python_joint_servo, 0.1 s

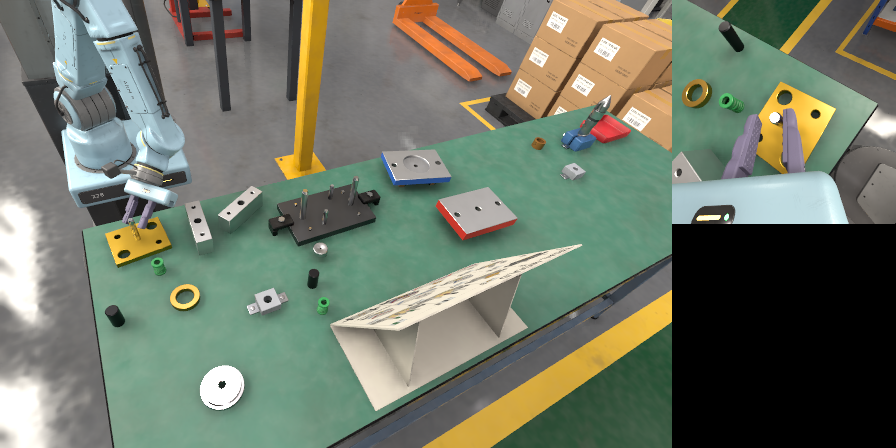R joints -25 23 0 138 -112 59 -39, 475 33 75, 59 -57 -57, -70 -72 0, 26. Torso joints 427. Camera 1157 94 765, -54 39 -74, 46 88 13
arm.servo_j([-0.443, 0.395, -0.002, 2.414, -1.957, 1.030, -0.679])
arm.gripper.move(0.026)
torso.move(0.427)

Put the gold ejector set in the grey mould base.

arm.servo_j([-0.437, 0.410, -0.004, 2.413, -1.976, 1.028, -0.659])
arm.gripper.move(0.020)
